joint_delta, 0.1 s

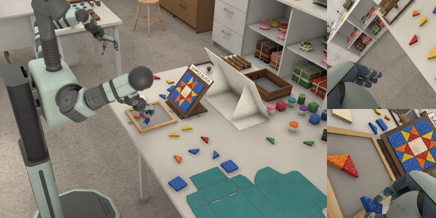R joints 128 33 43 137 40 31 -20, 416 -121 914, 0 0 -100, 94 34 0, 9, tips 12 23 104, 13 53 106, 6 37 56, -8 35 50. L joints 164 77 38 118 77 5 -45, 442 400 1050, -1 1 -100, -99 -17 1, 81, tips 13 10 103, 18 -89 104, 3 -89 105, -11 -90 102. Torso joints 723. Base. Camera -160 -1357 1929, 39 72 -57, 88 -48 0

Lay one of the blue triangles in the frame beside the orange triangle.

R486367552479537495639491t500505499i501495499m500500501r500500500 L502501501500502498500500 T499 B500500500
